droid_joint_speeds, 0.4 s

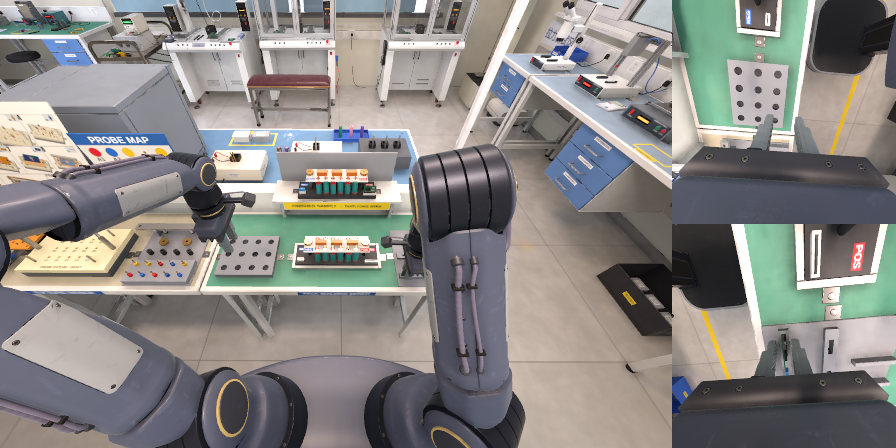R joints -40 46 -55 115 28 36 63, 414 -217 36, 0 0 -100, 100 0 0, 21. L joints 12 14 13 104 -25 65 101, 418 273 186, 0 0 -100, -100 0 0, 30. Torso joints 537. Base. Head 0 50. Camera 50 1 696, 64 0 -77, 0 -100 0

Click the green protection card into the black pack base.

[0.01, 0.00, 0.00, 0.00, 0.00, 0.00, 0.00, 1.00, 0.00, 0.00, 0.00, 0.00, 0.00, 0.00, 0.00, 0.73, 0.000, 0.000, 0.000, 0.000, 0.00, 0.00]
